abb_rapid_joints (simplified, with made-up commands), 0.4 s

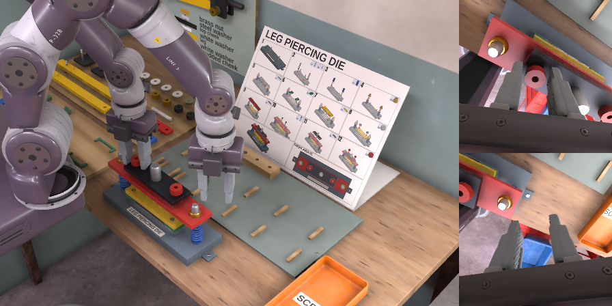R joints 42 4 26 114 0 36 103, 289 -397 171, -1 0 -100, 58 -81 0, 36. L joints -58 24 25 92 0 39 -103, 278 -158 128, 0 -1 -100, 34 -94 1, 34. Torso joints 700. Base. Camera -305 -1026 934, 56 56 -61, 70 -71 0
T_ROB_R: MoveAbsJ [42.0,3.9,26.3,113.5,-0.4,36.4,102.7], v10, fine, tool0;
T_ROB_R: g_MoveTo 36.4;
T_ROB_L: MoveAbsJ [-57.6,24.1,24.8,91.6,0.4,38.9,-102.6], v10, fine, tool0;
T_ROB_L: g_MoveTo 34.1;
Set_torso [700.0];
Set_base [0.0,0.0,0.0];

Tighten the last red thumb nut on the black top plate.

T_ROB_L: MoveAbsJ [-57.7,24.1,24.9,91.5,-0.2,39.1,-52.7], v10, fine, tool0;
